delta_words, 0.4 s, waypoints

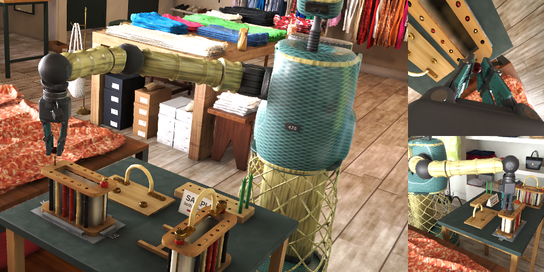R -369 602 1360, 0 100 0, -100 0 -7, 17. Base. Camera 801, 4 36 93, 99 -10 0

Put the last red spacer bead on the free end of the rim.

R down 7 near 1 cw 1 close 17 B500500500
